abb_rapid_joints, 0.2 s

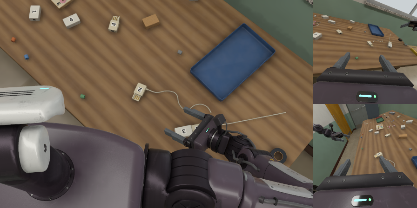R joints -29 80 -34 110 7 33 -131, 315 -211 219, 43 83 -37, 82 -52 -23, 90. L joints -26 61 -26 97 -10 31 -144, 356 219 161, 52 -77 -37, -77 -61 19, 90. Torso joints 945. Base. Camera -19 -172 1321, 33 3 -94, 10 -99 1
T_ROB_R: MoveAbsJ [-29.5,80.0,-34.3,110.2,7.2,32.8,-131.4], vmax, fine, tool0;
T_ROB_R: g_MoveTo 89.5;
T_ROB_L: MoveAbsJ [-26.1,60.6,-25.5,97.2,-9.8,31.1,-143.5], vmax, fine, tool0;
T_ROB_L: g_MoveTo 90.0;
Set_torso [945.0];
Set_base [0.0,0.0,0.0];

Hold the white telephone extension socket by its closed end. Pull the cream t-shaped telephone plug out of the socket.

T_ROB_R: MoveAbsJ [-21.6,78.3,-35.5,104.5,-5.5,37.0,-138.7], vmax, fine, tool0;
T_ROB_R: g_MoveTo 84.5;
T_ROB_L: MoveAbsJ [-22.1,56.2,-29.9,100.4,-13.1,22.2,-148.5], vmax, fine, tool0;
T_ROB_L: g_MoveTo 84.0;
Set_base [0.1,-0.2,0.0];
